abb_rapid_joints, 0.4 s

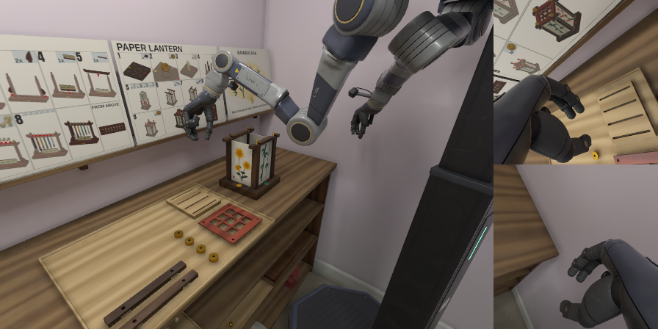R joints -97 76 139 132 -24 -33 -30, 303 -199 217, 0 0 -100, 83 -56 0, 34, tips 15 23 125, 24 71 126, 6 71 125, -10 40 67, -21 39 60. L joints -5 31 31 91 -34 -91 -5, 467 408 248, -34 13 -93, -78 -59 20, 30, tips 15 -24 125, 24 -69 125, 6 -69 126, -10 -40 66, -21 -39 60. Torso joints 726. Base. Camera -256 693 498, 76 -49 -41, -53 -85 3
T_ROB_R: MoveAbsJ [-97.0,75.6,139.3,131.5,-24.0,-32.9,-30.1], vmax, fine, tool0;
T_ROB_R: g_MoveTo 33.7;
T_ROB_R: Set_thumb [14.9,22.6,124.6];
T_ROB_R: Set_index [23.8,71.3,125.5];
T_ROB_R: Set_middle [6.3,71.2,125.1];
T_ROB_R: Set_ring [-9.8,40.2,66.6];
T_ROB_R: Set_little [-21.2,39.2,59.9];
T_ROB_L: MoveAbsJ [-5.1,30.5,31.4,90.5,-34.5,-91.0,-5.2], vmax, fine, tool0;
T_ROB_L: g_MoveTo 30.0;
T_ROB_L: Set_thumb [15.2,-24.1,124.6];
T_ROB_L: Set_index [23.9,-69.1,125.3];
T_ROB_L: Set_middle [6.2,-69.1,125.7];
T_ROB_L: Set_ring [-9.7,-40.2,65.8];
T_ROB_L: Set_little [-21.2,-38.7,59.6];
Set_torso [726.1];
Set_base [0.0,0.0,0.0];

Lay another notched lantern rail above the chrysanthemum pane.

T_ROB_R: MoveAbsJ [-97.0,75.6,139.3,131.6,-24.0,-32.9,-30.1], vmax, fine, tool0;
T_ROB_R: g_MoveTo 33.8;
T_ROB_R: Set_thumb [15.0,22.8,124.6];
T_ROB_R: Set_index [23.7,70.9,125.5];
T_ROB_R: Set_middle [6.3,70.7,125.0];
T_ROB_R: Set_ring [-9.9,41.1,66.1];
T_ROB_R: Set_little [-21.3,39.1,59.7];
T_ROB_L: MoveAbsJ [13.1,38.4,52.8,80.6,-35.6,-85.5,-36.2], vmax, fine, tool0;
T_ROB_L: g_MoveTo 30.1;
T_ROB_L: Set_thumb [14.5,-23.5,124.6];
T_ROB_L: Set_index [23.8,-69.1,125.3];
T_ROB_L: Set_middle [6.2,-69.6,125.6];
T_ROB_L: Set_ring [-9.8,-40.5,65.6];
T_ROB_L: Set_little [-21.0,-38.7,59.7];
Set_base [0.0,-0.1,0.0];
